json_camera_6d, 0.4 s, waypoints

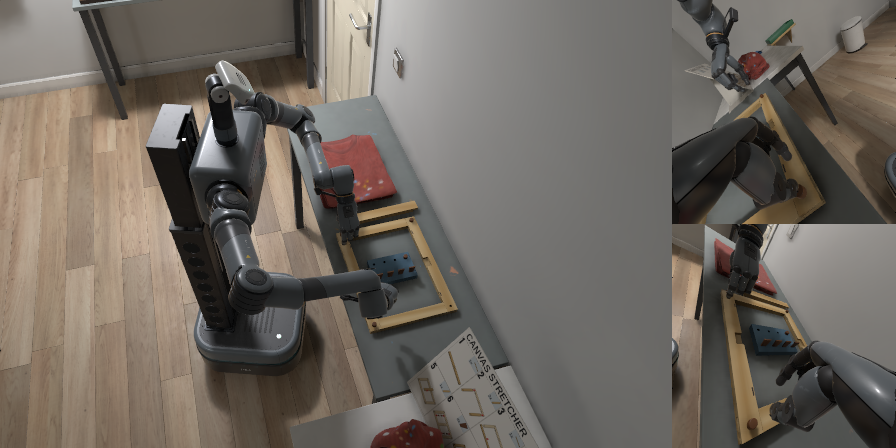R 135 253 1661, -1 60 80, 50 -69 52, 13, tips 16 26 124, 25 66 125, 6 44 75, -13 40 66. L 30 44 1885, -1 60 80, -25 -77 58, 14, tips 17 -26 123, 25 -68 125, 6 -44 75, -13 -40 67. Base. Camera 1575, 2 -61 -79
{"right": {"position": [0.135, 0.253, 1.661], "rotation": [-0.866, -0.407, 0.291, 0.501, -0.692, 0.520], "gripper": 0.013, "thumb": [0.016, 0.026, 0.124], "index": [0.025, 0.066, 0.125], "middle": [0.006, 0.044, 0.075], "ring": [-0.013, 0.040, 0.066]}, "left": {"position": [0.030, 0.044, 1.885], "rotation": [-0.968, 0.196, -0.159, -0.252, -0.772, 0.583], "gripper": 0.014, "thumb": [0.017, -0.026, 0.123], "index": [0.025, -0.068, 0.125], "middle": [0.006, -0.044, 0.075], "ring": [-0.013, -0.040, 0.067]}, "base": [0.000, 0.000, 0.000]}

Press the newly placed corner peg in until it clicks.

{"right": {"position": [0.135, 0.253, 1.661], "rotation": [-0.866, -0.408, 0.290, 0.501, -0.692, 0.520], "gripper": 0.012, "thumb": [0.016, 0.026, 0.124], "index": [0.025, 0.066, 0.125], "middle": [0.006, 0.044, 0.075], "ring": [-0.013, 0.040, 0.066]}, "left": {"position": [0.030, 0.052, 1.895], "rotation": [-0.968, 0.195, -0.161, -0.252, -0.772, 0.583], "gripper": 0.015, "thumb": [0.017, -0.024, 0.124], "index": [0.025, -0.068, 0.125], "middle": [0.006, -0.044, 0.075], "ring": [-0.013, -0.040, 0.067]}, "base": [0.000, 0.000, 0.000]}
